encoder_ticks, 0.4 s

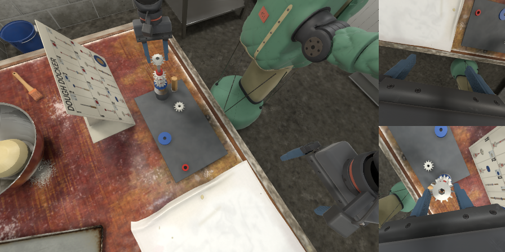R joints 120 25 -106 100 -62 69 -10, 737 70 258, 5 25 -97, 98 -20 0, 52. L joints -2 116 17 102 119 -97 18, 604 605 379, 0 0 -100, 0 -100 0, 110. Torso joints 514. Camera 858 502 737, -22 -29 -93, -90 43 8
3411,2336,842,3188,1347,2828,1940,52,2021,3369,2245,3205,3397,940,2255,110,514

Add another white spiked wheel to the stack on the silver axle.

3391,2336,822,3206,1321,2796,1950,43,2021,3369,2244,3205,3396,940,2255,110,515
